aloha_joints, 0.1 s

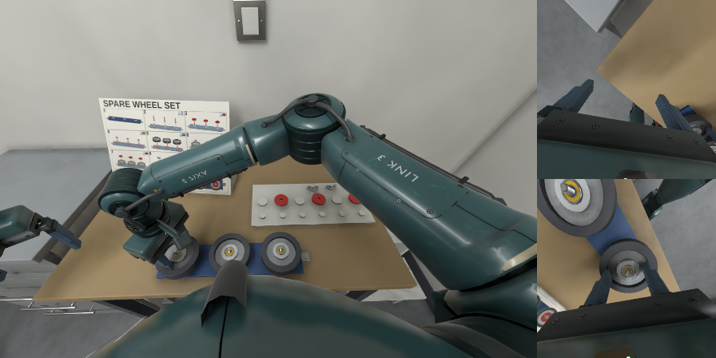R joints 94 -16 -104 81 -83 75 33, 327 169 62, -1 0 -100, -89 45 1, 55. L joints 102 92 -104 117 -91 89 -132, 337 430 105, -1 0 -100, 39 -92 0, 109. Torso joints 401. Base. Head -10 45. Camera 110 -14 482, 70 -12 -70, -17 -99 0
[1.784, 1.609, -1.824, 2.045, -1.592, 1.547, -2.301, 1.00, 1.644, -0.288, -1.818, 1.420, -1.452, 1.314, 0.575, 0.50, 0.401, 0.000, 0.000, 0.000, -0.172, 0.781]

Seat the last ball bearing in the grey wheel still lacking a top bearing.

[1.784, 1.610, -1.823, 2.046, -1.592, 1.548, -2.301, 1.00, 1.654, -0.285, -1.807, 1.427, -1.442, 1.322, 0.577, 0.52, 0.401, 0.000, 0.000, 0.000, -0.171, 0.781]
